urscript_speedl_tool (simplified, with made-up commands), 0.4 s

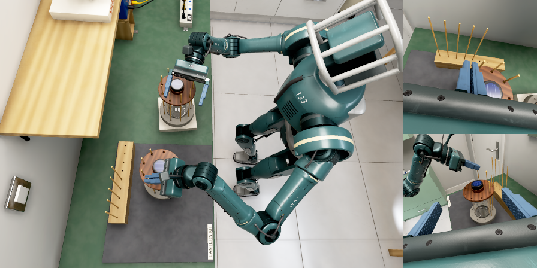R 5 766 451, -23 28 -93, -97 0 24, 110. L -95 835 190, -80 60 8, 9 -1 100, 3. Base. Camera 1972, 8 92 39, 100 -9 0

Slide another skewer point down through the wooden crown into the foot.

right: speedl(in_tool([0.000, 0.000, 0.000, 0.00, 0.00, 0.00]), a=5)
right: rq_move(0)
left: speedl(in_tool([-0.043, 0.000, 0.032, 0.00, 0.00, 0.00]), a=5)
left: rq_move(255)
set_base([0.000, 0.000, 0.000])
